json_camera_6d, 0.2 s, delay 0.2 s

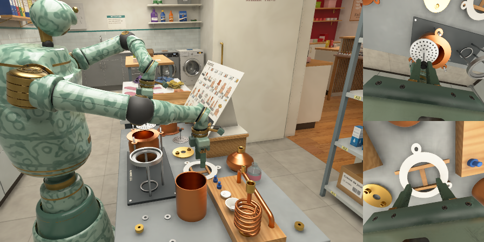R 80 168 994, 3 93 36, 21 35 -91, 62. L -166 -37 1066, -12 93 34, 21 36 -91, 15. Base. Camera 582, -3 -93 -36
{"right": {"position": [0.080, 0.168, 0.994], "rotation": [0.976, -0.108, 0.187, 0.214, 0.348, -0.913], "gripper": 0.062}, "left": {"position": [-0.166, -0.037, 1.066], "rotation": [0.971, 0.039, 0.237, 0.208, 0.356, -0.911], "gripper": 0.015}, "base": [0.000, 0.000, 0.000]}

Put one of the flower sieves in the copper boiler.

{"right": {"position": [0.080, 0.168, 0.995], "rotation": [0.976, -0.108, 0.187, 0.214, 0.348, -0.913], "gripper": 0.062}, "left": {"position": [-0.179, -0.013, 1.038], "rotation": [0.971, 0.037, 0.236, 0.209, 0.350, -0.913], "gripper": 0.000}, "base": [0.000, 0.000, 0.000]}
